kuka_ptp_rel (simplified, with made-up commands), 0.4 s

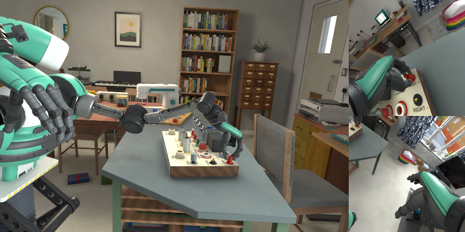R joints 136 92 -72 128 -79 103 -143, 343 -328 285, 1 0 -100, 100 0 1, 96, tips 15 -12 123, 21 106 124, 4 106 125, -13 107 122, -28 104 102. L joints 81 11 -37 56 17 -87 42, 732 168 75, -1 -1 -100, -93 -37 1, 10, tips 15 -33 124, 24 -59 125, 6 -58 125, -10 -40 61, -21 -39 56. Torso joints 199. Base. Camera 643 -729 433, -13 96 -24, 99 15 5

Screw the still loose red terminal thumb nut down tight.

R: PTP_REL {A1 0.01, A2 0.04, A3 0.01, A4 -0.03, A5 0.01, A6 0.00, A7 -0.06}
L: PTP_REL {A1 2.09, A2 3.23, A3 5.40, A4 -8.45, A5 27.42, A6 8.71, A7 -51.80}
L: GRIP(0.0)
L: SET_thumb({thumb_x -1.0, thumb_y 6.1, thumb_z 2.6})
L: SET_index({index_x 0.2, index_y -2.3, index_z 0.8})
L: SET_middle({middle_x 0.4, middle_y -1.7, middle_z 0.8})
L: SET_ring({ring_x 0.1, ring_y 0.1, ring_z -1.3})
L: SET_little({little_x -0.8, little_y 0.4, little_z -1.3})
